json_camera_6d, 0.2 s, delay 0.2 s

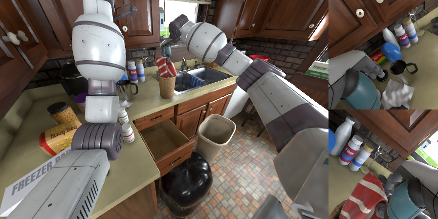R 22 -360 813, 5 64 77, -39 -70 60, 0, tips 26 47 149, 29 77 152, 6 57 152. L -235 -237 553, 0 79 62, 52 53 -67, 119, tips 21 13 152, 30 -130 154, 6 -130 154. Camera 1429, 0 -78 -62
{"right": {"position": [0.022, -0.360, 0.813], "rotation": [-0.921, 0.326, -0.212, -0.386, -0.700, 0.601], "gripper": 0.000, "thumb": [0.026, 0.047, 0.149], "index": [0.029, 0.077, 0.152], "middle": [0.006, 0.057, 0.152]}, "left": {"position": [-0.235, -0.237, 0.553], "rotation": [0.855, -0.321, 0.407, 0.518, 0.529, -0.672], "gripper": 0.119, "thumb": [0.021, 0.013, 0.152], "index": [0.030, -0.130, 0.154], "middle": [0.006, -0.130, 0.154]}}

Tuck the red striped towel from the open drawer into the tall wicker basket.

{"right": {"position": [0.014, -0.313, 0.830], "rotation": [-0.929, 0.256, -0.267, -0.370, -0.654, 0.659], "gripper": 0.000, "thumb": [0.024, 0.055, 0.146], "index": [0.029, 0.074, 0.151], "middle": [0.006, 0.051, 0.150]}, "left": {"position": [-0.235, -0.238, 0.553], "rotation": [0.855, -0.321, 0.407, 0.518, 0.529, -0.672], "gripper": 0.119, "thumb": [0.021, 0.013, 0.152], "index": [0.030, -0.130, 0.154], "middle": [0.006, -0.130, 0.154]}}
